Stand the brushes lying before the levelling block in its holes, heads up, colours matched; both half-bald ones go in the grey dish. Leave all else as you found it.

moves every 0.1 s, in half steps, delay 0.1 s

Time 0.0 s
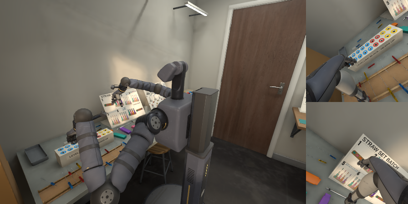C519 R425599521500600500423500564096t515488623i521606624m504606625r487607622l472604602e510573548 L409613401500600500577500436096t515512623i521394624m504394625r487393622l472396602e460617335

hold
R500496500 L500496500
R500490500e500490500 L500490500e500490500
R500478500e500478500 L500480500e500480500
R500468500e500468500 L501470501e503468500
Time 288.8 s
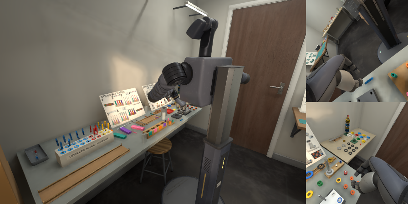C519 R613597620461590517541500591005t515532625i515561625m507543574r490540566l479539559e688548542 L565629552511599513424500565006t515468624i516438625m507457574r490460566l479461559e500576499

L501530501e501498501
L501558501500498500500e503494506
L501570501500496500500e509498505
L501566501e517508500
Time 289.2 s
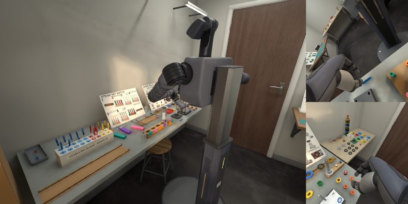C519 R613597620461590518541500591005t515532625i515561625m507543574r490540566l479539559e688548542 L565637552511599513423500564006t515468624i516438625m507457574r490460566l479461559e502575500

L501556499e521514495
L501542499
L500528500
L500518500
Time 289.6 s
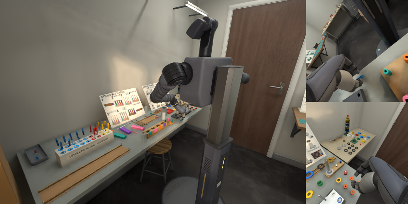C519 R613597620461590518541500591005t515532625i515561625m507543574r490540566l479539559e688548542 L565648552511599513423500563006t515468624i516438625m507457574r490460566l479461559e506578500

L500508500
hold
hold
L499504499t500496500i500502501
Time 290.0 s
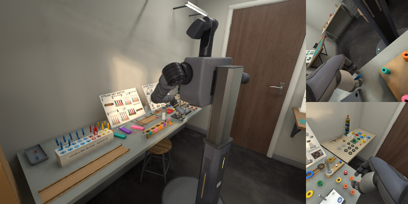C519 R613597620461590518541500591005t515532625i515561625m507543574r490540566l479539559e688548542 L565649552511598514422500563006t515468624i516438625m507457574r490460566l479461559e506578500

L499502499t500495500i500503501
Li500504500
Lt500499500
Lt500498499i501504499m500500499r500500499l500500499
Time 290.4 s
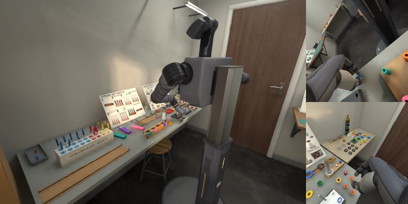C519 R613597620461590518541500591005t515532625i515561625m507543574r490540566l479539559e688548542 L565648552511598514423500563000t515464624i515440626m507457574r490460566l479461559e506578499

Lm500500498r500499498
hold
Lt500499500r500499498l500500499
Lm500500499
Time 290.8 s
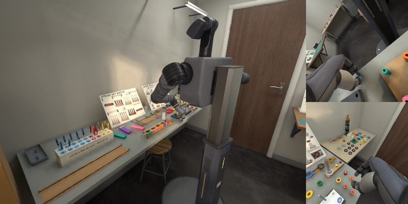C519 R613597620461590518541500591005t515532625i515561625m507543574r490540566l479539559e688548542 L566648552511598514423500563000t515463624i516441626m507457572r490459565l479461558e506578499

L497502500
L497498500
L497494500
L500484500
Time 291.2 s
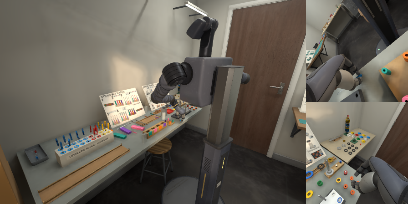C519 R613597620461590518541500591005t515532625i515561625m507543574r490540566l479539559e688548542 L565648552511598514423500563000t515463624i516442625m507456572r490459564l478461558e506578499

L500474500
L500464500
L500462500
L500476500
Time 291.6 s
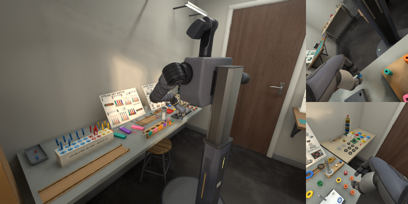C519 R613597620461590518541500591005t515532625i515561625m507543574r490540566l479539559e688548542 L565642552511598514422500563000t515463624i516442625m507456572r490459564l478461558e503576500

L499492499
hold
hold
L484486485t501498500
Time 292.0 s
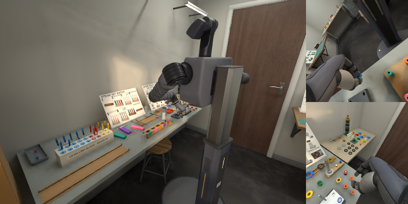C519 R613597620461590517541500591005t515532625i515561625m507543574r490540566l479539559e688548542 L565640552511598514423500563000t515463624i516442625m507456572r490459564l478461558e502576500

L465470467
L441460446t501498499e413490459
L423454433t500497499e399486446
L414454425e399484435
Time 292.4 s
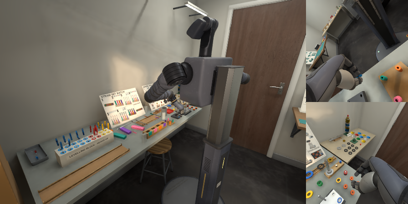C519 R613597620461590517541500591005t515532625i515561625m507543574r490540566l479539559e688548542 L556634544511598514422499563000t516463624i516442625m507456572r490459564l478461558e485574492

L412456422499502501500e406480428
L410456420500506503500e415474427
L410456420500510506500
L407458420500514508500
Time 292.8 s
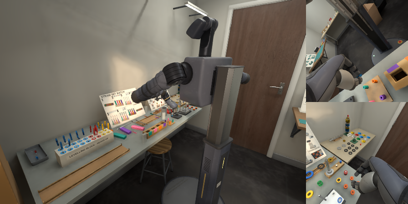C519 R613597620461590517541500591005t515532625i515561625m507543574r490540566l479539559e688548542 L537624527510598515424498565000t515463624i516442625m507456572r490459564l478461558e466569476

L406460422500516511500
L406462422500516511500
L406462422500518514500
L403462422502518516500e454446421
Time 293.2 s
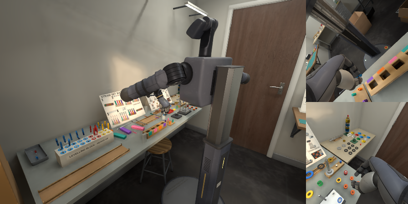C519 R613597620461590517541500591005t515532625i515561625m507543574r490540566l479539559e688548542 L517615510504599516432491573000t515463624i516442625m507456572r490459564l478461558e454560459

L405464423502520518500e460444418
L405466423501520520500e469446419
L403468425501520523500
L403468425502520524500
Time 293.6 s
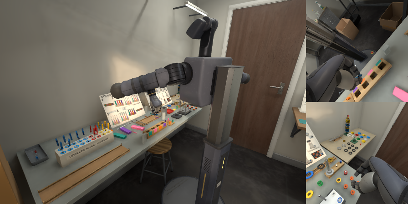C519 R613597620461590517541500591005t515532625i515561625m507543574r490540566l479539559e688548542 L494607492491598519447479582000t515463624i516442625m507456572r490459564l478461558e447549440

L403470425501520525500
L402470426502520527500
L403472428502520530500
L402474429501520531500
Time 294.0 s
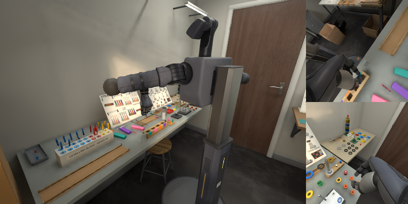C519 R613597620461590517541500591005t515532625i515561625m507543574r490540566l479539559e688548542 L475601478478595523462470588000t515463624i516442625m507456572r490459564l478461558e447539419

L402476429499520533500
L403478431500520535500
L403480431498518537500
L405480432498518537500
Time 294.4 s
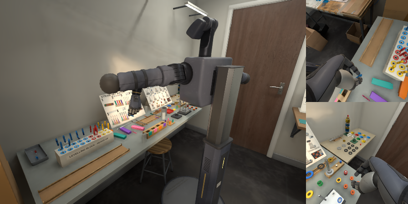C519 R613597620461590517541500591005t515532625i515561625m507543574r490540566l479539559e688548542 L454596464459587528483462591000t515463624i516442625m507456572r490459564l478461558e454531398

L405482435497518538500
L406484436495518540500
L405488438497518541500
L405490438497518541500e549468445
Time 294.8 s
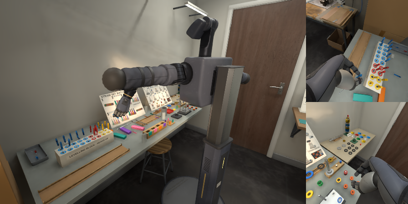C519 R613597620461590517541500591005t515532625i515561625m507543574r490540566l479539559e688548542 L434592450441574533506463593000t515463624i516442625m507456572r490459564l478461558e464523383

L406492439494518541500e543478458
L406492442493518543500
L406496442493518543500
L407500445493516543500
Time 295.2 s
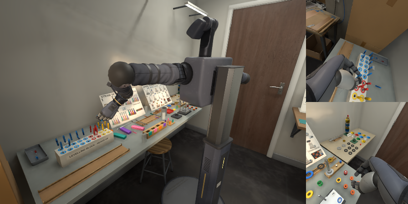C519 R613597620461590518541500591005t515532625i515561625m507543574r490540566l479539559e688548542 L411589436425552541531473591000t515463624i516442625m507456572r490459564l478461558e472518377

L408504446490516543500
L412510450490516540500
L421516455490514534500
L441520469492510526500
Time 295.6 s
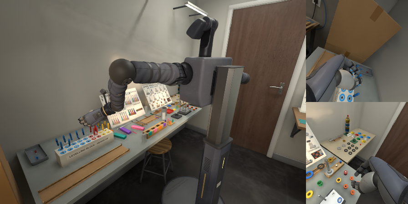C519 R613597620461590518541500591005t515532625i515561625m507543574r490540566l479539559e688548542 L394589427418534546545488589000t515463624i516442625m507456572r490459564l478461558e469518379

L463522481495504514500
L483516492497502506500
hold
hold
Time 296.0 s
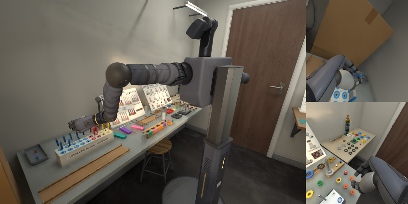C519 R613597620461590517541500591005t515532625i515561625m507543574r490540566l479539559e688548542 L387593424417528548549495587000t515463624i516442625m507456572r490459564l478461558e467521381

hold
L500514500500500503500
L501528501500500506500
L501530501499500504500
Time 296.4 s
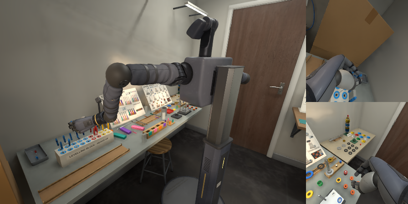C519 R613597620461590518541500591005t515532625i515561625m507543574r490540566l479539559e688548542 L387595424417526548549496587000t515463624i516442625m507456572r490459564l478461558e465523383

L500522500
L500514500
L501510499
L501508499
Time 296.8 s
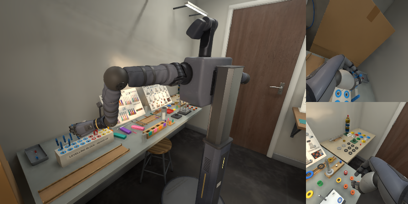C519 R613597620461590518541500591005t515532625i515561625m507543574r490540566l479539559e688548542 L387599424416526548549497587000t515463624i516442625m507456572r490459564l478461558e463525385

L500510500
L500520500
L500532500
L500540500
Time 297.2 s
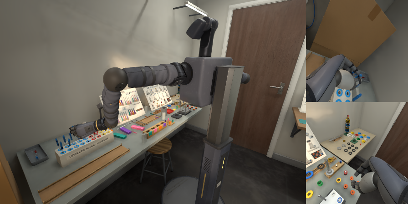C519 R613597620461590518541500591005t515532625i515561625m507543574r490540566l479539559e688548542 L387602424416526548549497587000t515463624i516442625m507456572r490459564l478461558e461527387

L500544500
L500542500
L500538500
L500526500
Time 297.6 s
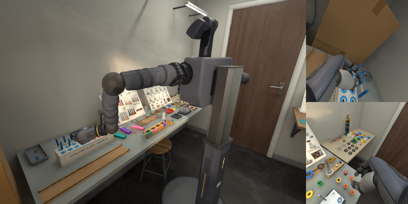C519 R613597620461590518541500591005t515532625i515561625m507543574r490540566l479539559e688548542 L387612424416526548549496587000t515463624i516442625m507456572r490459564l478461558e458533392

L500516500
hold
L500502500
hold
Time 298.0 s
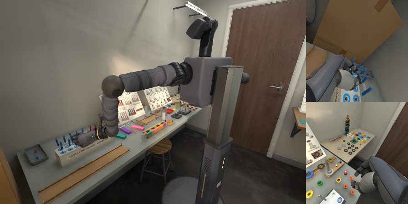C519 R613597620461590518541500591005t515532625i515561625m507543574r490540566l479539559e688548542 L387614424416526548549497587000t515463624i516442625m507456572r490459564l478461558e457534393

hold
Lt500499500i500501500
Lt501500500i500501500
Lt500502500i500499500
Lt500503500i500497500
Lt500503500i500496500
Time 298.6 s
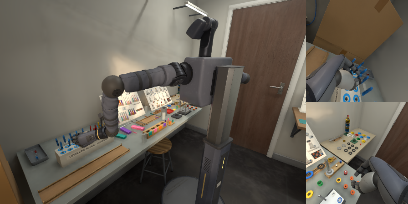C519 R613597620461590518541500591005t515532625i515561625m507543574r490540566l479539559e688548542 L387614424416526548549497587002t515465624i516440626m507456572r490459564l478461558e457534394

Lt500503500i500497500
Lm500500501r500500501l500500501
Li499500500m500500502r500500502
Lt500501500
Ll501500501
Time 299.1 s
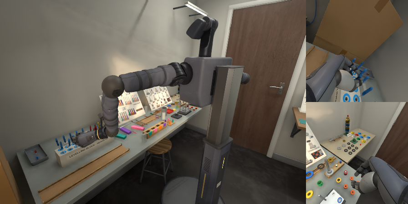C519 R613597620461590518541500591005t515532625i515561625m507543574r490540566l479539559e688548542 L387614424416526548549497587005t515467624i516438626m507457573r490459565l478461559e457534393

R500496500 L508492500504496501500m499500501r500501501
R500492500 L520480499513488504500
R500486500 L530472503524478506500
R503480500500498503500 L539470512537466510500
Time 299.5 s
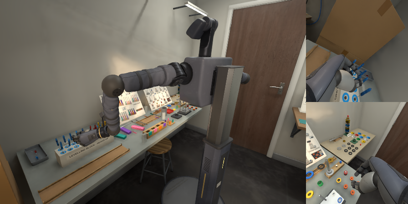C519 R613595620461590517541500591005t515532625i515561625m507543574r490540566l479539559e688548542 L391611424412520543541489590005t515468624i515438626m506457574r490460566l479461559e458533393

R501476501500496506500 L540472519546458510500
R501478501499494507500 L537476524548454507500
R500478500497494509500 L535478527548452507500
R500480500497494509500 L532480530548452507500
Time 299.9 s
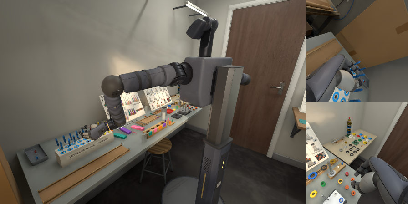C519 R613589620455588515537503593005t515532625i515561625m507543574r490540566l479539559e689550539 L400604428401503511509455589005t515468624i515438626m506457574r490460566l479461559e456535396

R501482501499494510500 L529480530548450504500e484506529
R501484501499494510500 L528482532548450502500
R503484500499494510500 L526480533547450500500
R501484501500492511500 L526482533547450500500
